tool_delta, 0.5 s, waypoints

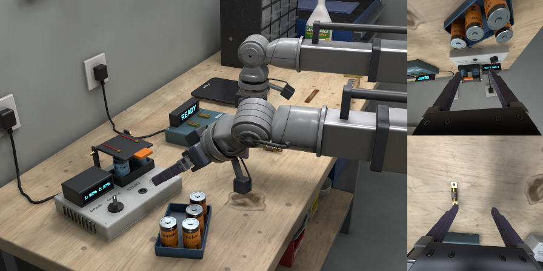R 101 556 977, 0 100 0, -49 0 -87, 80. L -76 472 739, -60 64 47, -62 0 -78, 67. Camera 597, -2 47 88, 100 3 0

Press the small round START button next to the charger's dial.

R500500500 L500501493500498500513
